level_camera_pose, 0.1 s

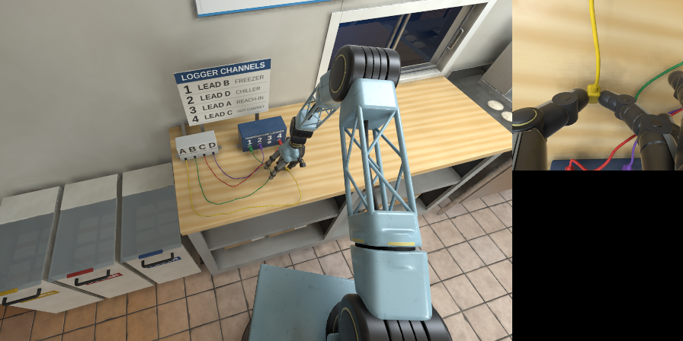R 147 993 724, -13 99 2, -93 -11 -35, 10, tips 0 -23 176, 30 90 178, 0 11 178, -30 91 178. Camera 1042, 0 82 58, 100 0 0
R537748431487599502407489465010t500500500i500500500m500500500r500500500

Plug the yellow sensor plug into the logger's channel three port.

R536744432484598513407490464000t500513495i500502499m500479490r500502499
